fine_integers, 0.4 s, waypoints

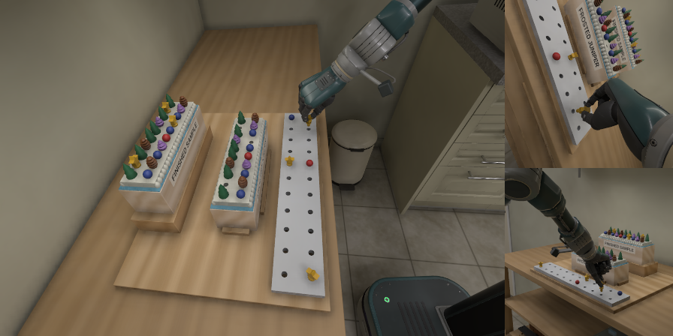R 430 -414 75, 15 -31 -94, 91 41 1, 0, tips 15 36 124, 16 57 125, 7 44 63, -10 41 57, -21 41 51. Camera 549 146 518, 7 -66 -75, -100 1 -10
42998,-41416,7535,15359,23786,-2639,0,1537,3630,12352,1620,5672,12501,656,4438,6295,-997,4130,5679,-2148,4095,5147

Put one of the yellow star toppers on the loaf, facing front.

48294,-39494,13578,18060,22066,-3098,31,1602,4539,12054,1774,4704,12168,653,4479,6265,-1034,4261,5599,-2133,4156,5071
